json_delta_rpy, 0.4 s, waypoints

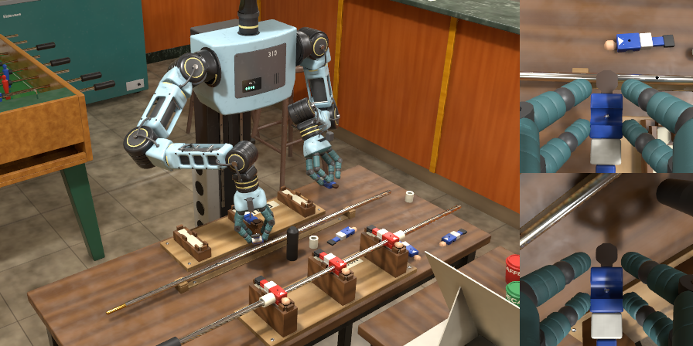R 496 -296 960, 17 8 -98, 53 83 16, 22, tips 19 -19 131, 19 19 131, -19 20 131, -19 -20 131. L 385 58 963, 62 1 -79, 3 -100 0, 21, tips 19 19 131, 19 -19 131, -19 -20 132, -19 20 131. Base. Camera 1655 -1146 1922, -71 52 -48, 59 80 0

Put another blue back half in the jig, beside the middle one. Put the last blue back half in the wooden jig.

{"right": {"position": {"x": -39.7, "y": -48.7, "z": 15.5}, "rotation": {"roll": 16.0, "pitch": 4.7, "yaw": -52.0}, "thumb": {"thumb_x": 0.0, "thumb_y": -0.2, "thumb_z": 0.0}, "index": {"index_x": 0.0, "index_y": 0.3, "index_z": 0.4}, "middle": {"middle_x": 0.0, "middle_y": -8.0, "middle_z": -2.0}, "ring": {"ring_x": 0.0, "ring_y": 8.0, "ring_z": -2.0}}, "left": {"position": {"x": -46.1, "y": -57.5, "z": -25.1}, "rotation": {"roll": 0.0, "pitch": 0.3, "yaw": -1.1}, "thumb": {"thumb_x": 0.0, "thumb_y": 0.2, "thumb_z": 0.0}, "index": {"index_x": 0.0, "index_y": 0.0, "index_z": 0.6}, "middle": {"middle_x": 0.0, "middle_y": 8.0, "middle_z": -3.0}, "ring": {"ring_x": 0.0, "ring_y": -8.0, "ring_z": -2.0}}, "base": {"forward": 0.2, "left": 0.0, "turn_left": 0.0}}
